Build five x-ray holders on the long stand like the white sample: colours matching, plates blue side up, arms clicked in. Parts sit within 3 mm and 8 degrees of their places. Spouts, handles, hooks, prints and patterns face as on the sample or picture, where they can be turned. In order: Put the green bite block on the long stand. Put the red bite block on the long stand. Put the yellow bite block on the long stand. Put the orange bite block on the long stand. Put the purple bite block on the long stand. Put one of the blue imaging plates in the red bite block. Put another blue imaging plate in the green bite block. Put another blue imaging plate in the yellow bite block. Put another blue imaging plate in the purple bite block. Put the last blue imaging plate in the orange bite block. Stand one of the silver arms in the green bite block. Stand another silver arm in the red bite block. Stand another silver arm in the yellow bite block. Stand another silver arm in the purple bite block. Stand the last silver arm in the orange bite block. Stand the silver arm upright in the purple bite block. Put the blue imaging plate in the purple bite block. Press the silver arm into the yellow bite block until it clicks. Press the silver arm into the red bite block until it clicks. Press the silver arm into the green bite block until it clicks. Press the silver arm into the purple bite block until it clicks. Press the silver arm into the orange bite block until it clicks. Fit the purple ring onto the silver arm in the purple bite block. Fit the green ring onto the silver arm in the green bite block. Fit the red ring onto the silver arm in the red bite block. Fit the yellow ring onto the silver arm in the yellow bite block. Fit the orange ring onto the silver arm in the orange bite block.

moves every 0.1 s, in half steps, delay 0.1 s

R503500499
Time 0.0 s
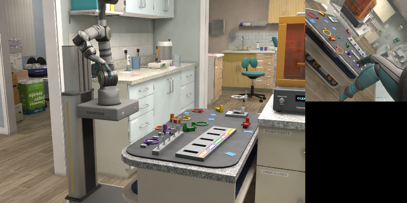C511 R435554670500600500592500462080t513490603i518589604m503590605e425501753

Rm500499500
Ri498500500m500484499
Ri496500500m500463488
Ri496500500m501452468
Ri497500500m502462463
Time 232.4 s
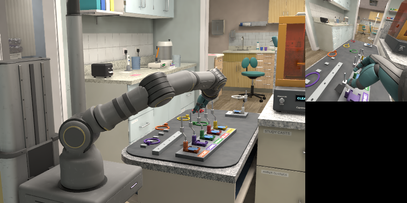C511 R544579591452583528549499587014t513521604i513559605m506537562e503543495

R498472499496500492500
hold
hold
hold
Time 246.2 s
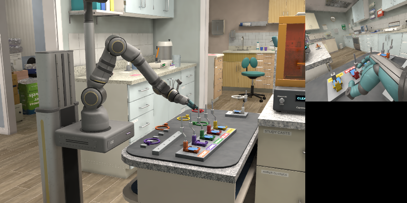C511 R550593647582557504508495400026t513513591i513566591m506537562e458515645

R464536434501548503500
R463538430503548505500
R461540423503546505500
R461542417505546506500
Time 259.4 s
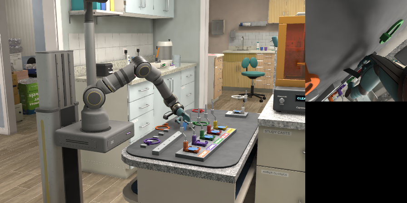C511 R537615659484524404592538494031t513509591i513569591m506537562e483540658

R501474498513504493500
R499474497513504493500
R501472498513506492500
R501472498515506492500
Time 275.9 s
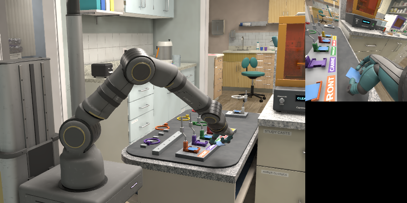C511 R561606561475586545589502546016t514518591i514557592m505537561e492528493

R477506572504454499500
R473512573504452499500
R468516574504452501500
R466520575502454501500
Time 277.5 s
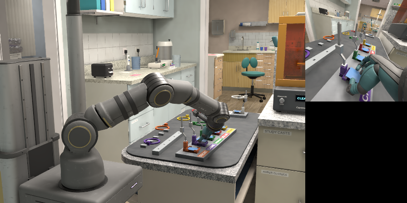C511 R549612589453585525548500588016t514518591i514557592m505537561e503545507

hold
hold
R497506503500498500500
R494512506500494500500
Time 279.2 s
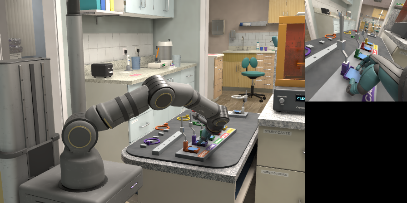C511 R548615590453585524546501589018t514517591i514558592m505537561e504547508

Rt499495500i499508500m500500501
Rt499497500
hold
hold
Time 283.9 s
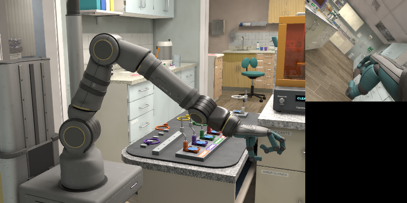C511 R576584459542588480578453459026t513512591i513566592m505537562e470513490

hold
hold
hold
Rt504502501i500502501m500500501
Rt523514503i500515504m500499513
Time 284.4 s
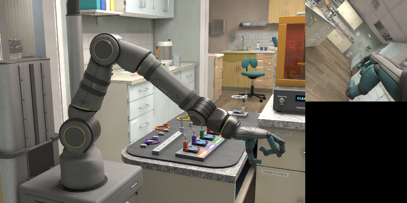C511 R576584457542588477577452458026t513512591i513566592m505537562e470513490

Rt540531497i502532503m498524538
Rt542548485i504546492m498568538
Rt523556473i507536490m499587514
Rt499550471i507521489m501570491
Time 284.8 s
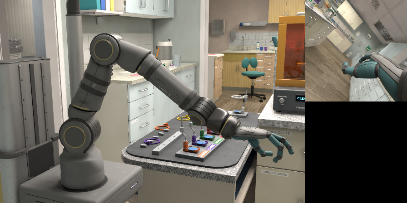C511 R576584457542588478577452458034t560554582i516611590m503591607e470513490

Rt488533479i506509492
Rt490516489i504505494
Rt492506497m500507493
Rt495503499m500505495 B497500500
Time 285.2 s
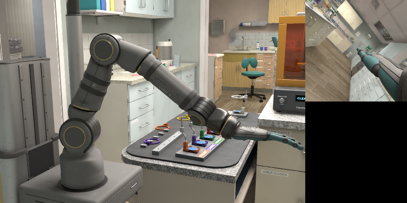C511 R576584457542588478577452458023t550586561i523620582m504625590e470513490

Rt496501501 B489500500
B478500500
B466500500
B456500500
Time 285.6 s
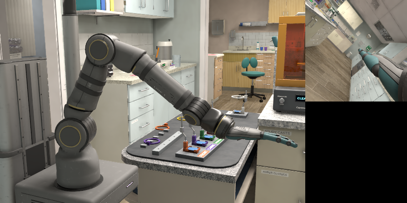C511 R568584460542588478578453458025t546587562i523620581m504629586e462513494

B447500500
B440501500
B436501500
B434500500
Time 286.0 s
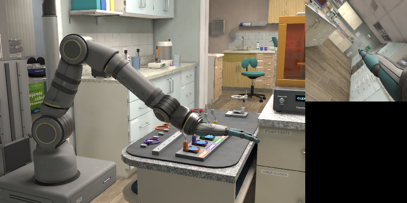C511 R545584471542588478577453458025t546587562i523620581m504629586e439513504

B433500500
B435500500
B439501500
B446501499
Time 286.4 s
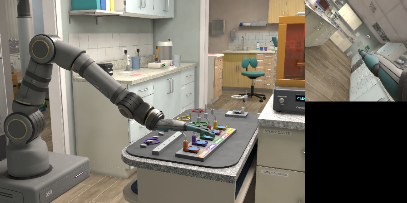C511 R520584482542588478577452458025t546587562i523620581m504629586e414513515

B454500499
B463500500
B474500501
B486500500
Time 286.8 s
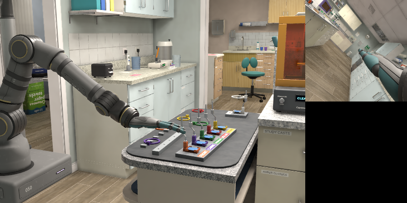C511 R504584488542588477577452458025t546587562i523620581m504629586e399513522

hold
hold
hold
hold
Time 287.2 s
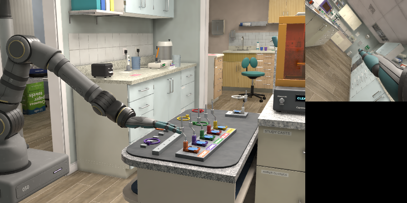C511 R504584488542588477577453458025t546587562i523620581m504629586e398513522

hold
hold
hold
B500503500
B500509500
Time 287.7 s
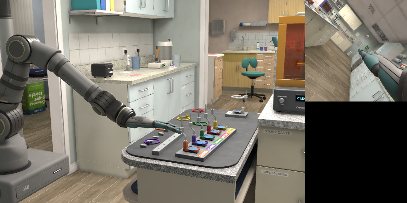C511 R504584489542588478577452458025t546587562i523620581m504629586e398513522

B500516500
B500522500
B501528500
B501534500
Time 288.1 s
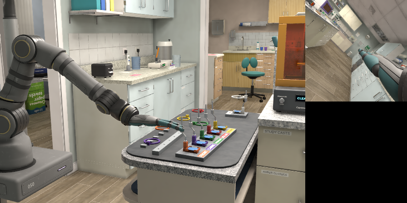C511 R507584497542588478577452458025t546587562i523620581m504629586e402513530

B501540500
B500545501
B500550501
B501555500
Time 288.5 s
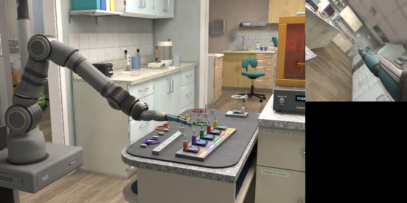C511 R515584514542588478577452458025t546587562i523620581m504629586e410513548

B501560500
B501563500
B501566500
B501569500
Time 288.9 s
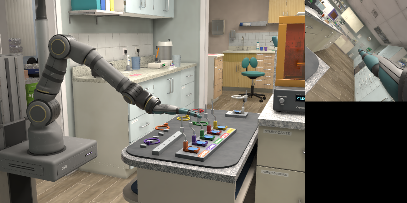C511 R526584538542588478577452458025t546587562i523620581m504629586e421513572

B501571501
B501573501
B501574500
B501575500
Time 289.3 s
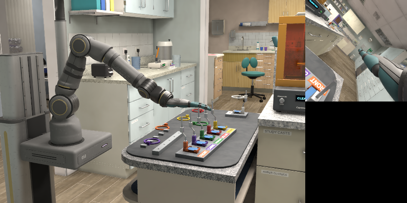C511 R539584567542588478577452458025t546587562i523620581m504629586e433513600

B501575500
B501574501
B501573501
B501571500
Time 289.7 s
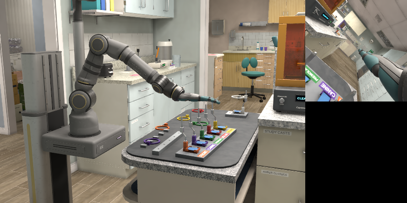C511 R553584596542588478578452458025t546587562i523620581m504629586e447513629

B501569500
B501566500
B501563500
B501559500
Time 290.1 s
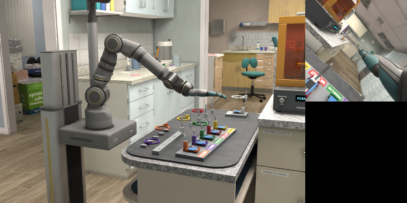C511 R564584622542588478578452458025t546587562i523620581m504629586e458513655

B501554501
B501549501
B501545500
B501540500
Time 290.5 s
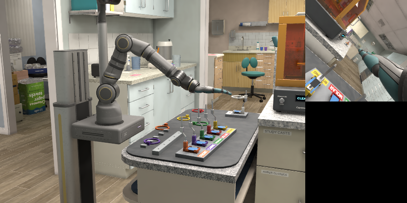C511 R573584642542588478578452459025t546587562i523620581m504629586e467513675

B501534500
B500528500
B500521500
B500515500
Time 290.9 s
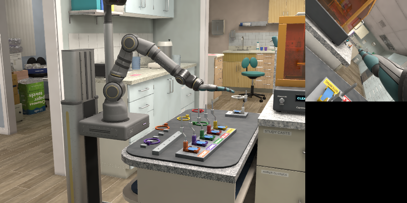C511 R578584654542588478578452459025t546587562i523620581m504629586e472513686

B500509500
hold
hold
hold
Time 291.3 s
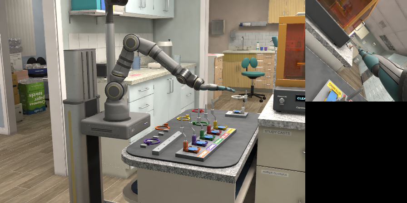C511 R579584656542588478578452459025t546587562i523620581m504629586e473513689

hold
R495518488
R491536476
R490554472499502502500
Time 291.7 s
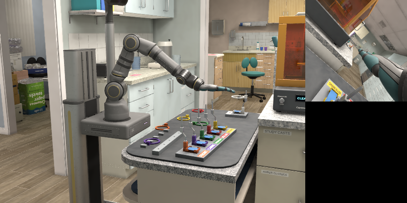C511 R579587654542588478577452458025t546587562i523620581m504629586e474514688

R491560476501502503500
R495556484
R499546491
R501534496
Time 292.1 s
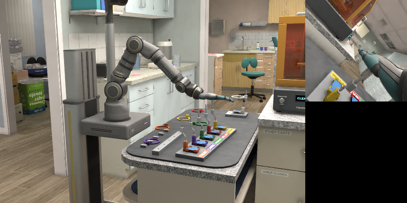C511 R577597651541588478578453457025t546587562i523620581m504629586e479516685

R503524499
R503520497
R503520497
R506524495
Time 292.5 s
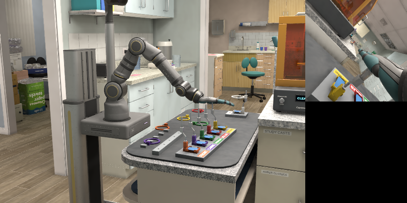C511 R578600650541588477577453458025t546587562i523620581m504629586e481518684

R506528495
hold
hold
hold
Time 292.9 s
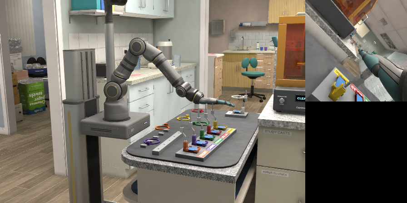C511 R578600650541588478578453457025t546587562i523620581m504629586e482518684

hold
R503506499
R500488500
R497460497
R491438489
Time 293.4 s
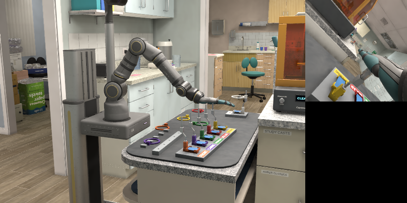C511 R578599650540589478578454457025t546587562i523620581m504629586e480517684

R475442461
R457466430
R447488408
R447502410
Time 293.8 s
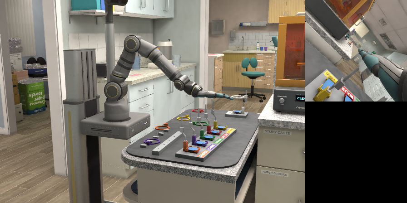C511 R573591642541588478578453458025t546587562i523620581m504629586e473514682

R462520434
R479536462
R493542483
R498536493
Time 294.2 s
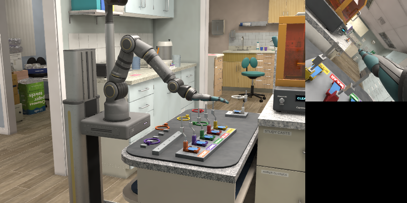C511 R567594631541588478578453458025t546587562i523620581m504629586e473515677

R501528496
R503524497
R505520497
R505520497
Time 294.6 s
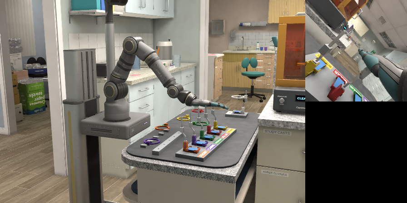C511 R567599631541588478578453458025t546587562i523620581m504629586e476516675

R505524497
R506528495
hold
hold
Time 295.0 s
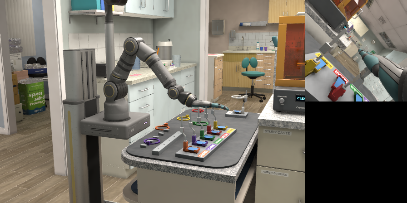C511 R567600630541588477577453458025t546587562i523620581m504629586e477517675

hold
hold
R500508500
R498488499
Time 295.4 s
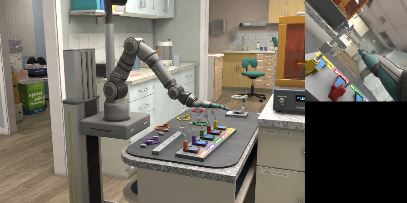C511 R567600630540589478578454457025t546587562i523620581m504629586e477517675

R496462499
R492440491
R476444463
R459466430
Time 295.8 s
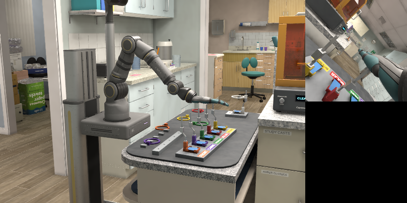C511 R566592629541589478578454458025t546587562i523620581m504629586e471514677

R449488408
R449500408
R462518434
R477534461
